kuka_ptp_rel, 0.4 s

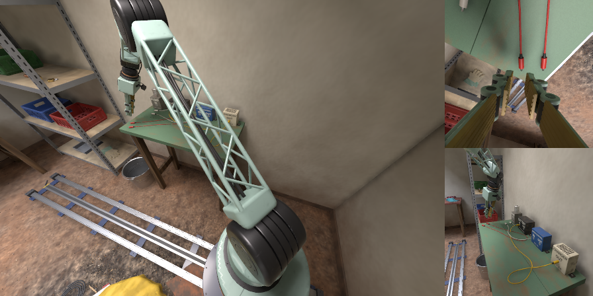R joints 11 53 64 25 52 -69, 1093 -100 99, 29 28 -92, -70 72 0, 24. Torso joints 35. Base. Camera 35 149 628, 47 -53 -70, -75 -66 0

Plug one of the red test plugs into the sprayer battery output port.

PTP_REL {A1 -0.01, A2 0.40, A3 -0.58, A4 0.34, A5 0.61, A6 -0.79}
